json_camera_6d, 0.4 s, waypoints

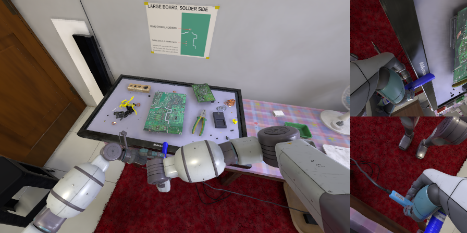R -40 316 774, 9 -7 99, -10 99 8, 13, tips 19 42 152, 28 75 154, 6 76 155. L -71 213 737, 100 0 -1, -1 -58 -82, 19, tips 21 -41 152, 30 -81 155, 5 -78 154. Base. Head 0 52. Camera 1324, 0 -62 -78
{"right": {"position": [-0.040, 0.316, 0.774], "rotation": [0.991, 0.103, -0.079, -0.097, 0.992, 0.082], "gripper": 0.013, "thumb": [0.019, 0.042, 0.152], "index": [0.028, 0.075, 0.154], "middle": [0.006, 0.076, 0.155]}, "left": {"position": [-0.071, 0.213, 0.737], "rotation": [0.009, -0.816, 0.577, -0.007, -0.577, -0.816], "gripper": 0.019, "thumb": [0.021, -0.041, 0.152], "index": [0.030, -0.081, 0.155], "middle": [0.005, -0.078, 0.154]}, "base": [0.000, 0.000, 0.000], "head": [-0.001, 0.902]}

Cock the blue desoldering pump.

{"right": {"position": [-0.038, 0.303, 0.787], "rotation": [0.990, 0.112, -0.089, -0.108, 0.993, 0.047], "gripper": 0.000, "thumb": [0.024, 0.071, 0.141], "index": [0.029, 0.056, 0.147], "middle": [0.006, 0.066, 0.150]}, "left": {"position": [-0.071, 0.207, 0.740], "rotation": [0.007, -0.817, 0.576, -0.006, -0.576, -0.817], "gripper": 0.004, "thumb": [0.021, -0.054, 0.148], "index": [0.030, -0.073, 0.153], "middle": [0.006, -0.069, 0.151]}, "base": [0.000, 0.000, 0.000], "head": [-0.001, 0.902]}
